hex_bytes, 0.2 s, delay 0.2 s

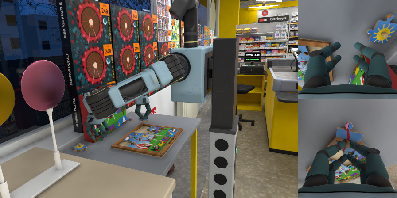R -52 445 1295, 4 99 -12, 94 0 34, 7, tips 19 -11 130, 19 12 131, -19 5 131, -19 -6 130. L -276 452 1044, 5 99 13, -95 1 31, 32, tips 18 24 131, 19 -24 131, -19 -24 131, -19 24 131. Base. Camera 518, -1 25 97, 100 5 0

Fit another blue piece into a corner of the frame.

6AF72A8417728054B6FFF80080080080080080080080080080080080088293880083B7F4995B61800800800800800800800800800800800800800800800
